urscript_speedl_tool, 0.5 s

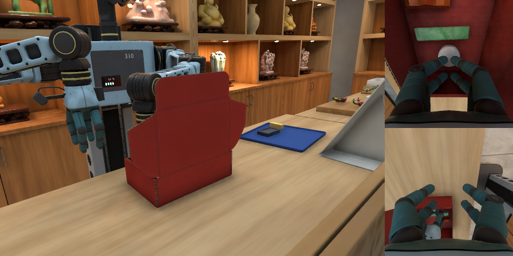R -258 191 575, 0 100 0, -60 0 80, 50, tips 18 -33 131, 19 33 131, -19 33 131, -19 -33 131. L -111 293 601, 0 100 0, 62 0 -79, 4, tips 18 11 131, 19 -10 131, -19 -10 131, -19 11 130. Base. Camera 342, -1 28 96, 100 4 0

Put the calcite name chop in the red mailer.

speedl(in_tool([0.000, 0.000, 0.000, 0.00, 0.00, 0.00]), a=5) # right
rq_move(141) # right
set_thumb([0.000, 0.000, 0.000]) # right
set_index([0.000, 0.000, 0.000]) # right
set_middle([0.000, 0.000, 0.000]) # right
set_ring([0.000, 0.000, 0.000]) # right
speedl(in_tool([0.000, -0.002, -0.050, 0.00, 0.00, 0.00]), a=5) # left
rq_move(188) # left
set_thumb([0.000, 0.027, 0.000]) # left
set_index([0.000, -0.028, 0.000]) # left
set_middle([0.000, -0.027, 0.000]) # left
set_ring([0.000, 0.026, 0.000]) # left
set_base([0.000, 0.000, 0.000])
